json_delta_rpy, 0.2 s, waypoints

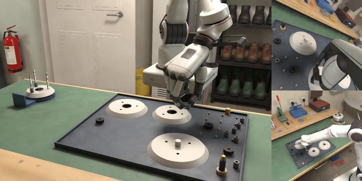R 579 265 891, 0 1 -100, 92 -39 0, 0, tips 24 49 155, 26 78 157, 9 63 92, -15 59 82, -31 58 74. Base. Camera 1359 528 1263, -81 -46 -36, -50 87 0

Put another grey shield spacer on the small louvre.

{"arm": {"position": {"x": 1.8, "y": -53.9, "z": 5.1}, "rotation": {"roll": -0.8, "pitch": 0.2, "yaw": -8.0}, "thumb": {"thumb_x": 0.5, "thumb_y": 3.6, "thumb_z": -1.3}, "index": {"index_x": 1.1, "index_y": -3.3, "index_z": -2.1}, "middle": {"middle_x": 0.0, "middle_y": 0.2, "middle_z": 0.2}, "ring": {"ring_x": -0.3, "ring_y": 0.4, "ring_z": -0.1}, "little": {"little_x": 1.1, "little_y": -0.9, "little_z": 0.6}}}
